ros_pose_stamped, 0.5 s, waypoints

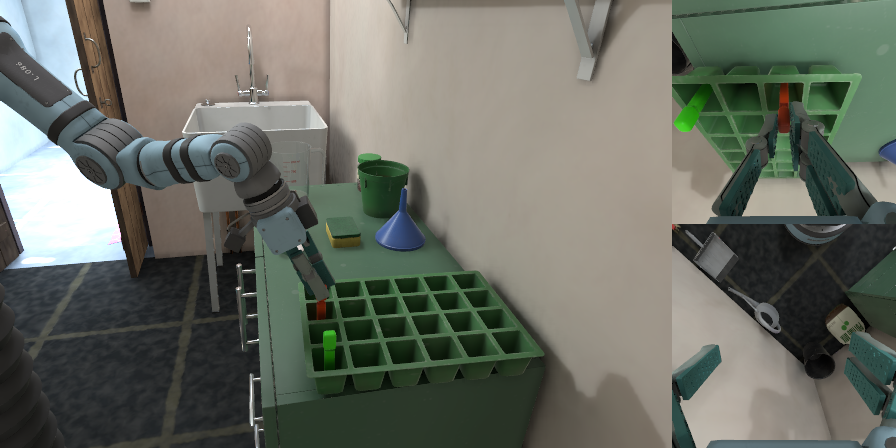R 553 -212 251, 0 0 -100, 0 100 0, 120. L 529 425 99, 32 28 -91, -66 75 0, 12. Camera 854 -14 472, -50 75 -44, 83 56 1
right_pose: {position: {x: 0.5528, y: -0.2122, z: 0.2510}, orientation: {x: 0.000, y: -1.000, z: 0.000, w: 0.001}}
right_gripper: {position: 0.1199}
left_pose: {position: {x: 0.5286, y: 0.4248, z: 0.0994}, orientation: {x: -0.343, y: 0.914, z: 0.075, w: 0.203}}
left_gripper: {position: 0.0117}

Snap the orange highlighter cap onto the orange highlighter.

right_pose: {position: {x: 0.5527, y: -0.2121, z: 0.2510}, orientation: {x: 0.000, y: -1.000, z: 0.000, w: 0.000}}
left_pose: {position: {x: 0.5281, y: 0.4243, z: 0.0866}, orientation: {x: -0.343, y: 0.914, z: 0.075, w: 0.203}}
left_gripper: {position: 0.0000}
